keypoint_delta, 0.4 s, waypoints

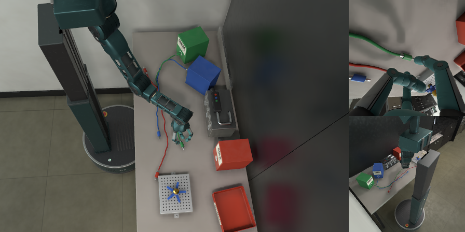R 138 1463 536, 14 91 -39, 30 -41 -86, 40, tips 0 29 106, 24 14 153, -24 14 152. Base. Camera 2377, 6 91 42, 100 -7 0

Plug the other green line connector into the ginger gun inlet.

R502543501502498493499501501t500500500i500500500m500500500 B500500500
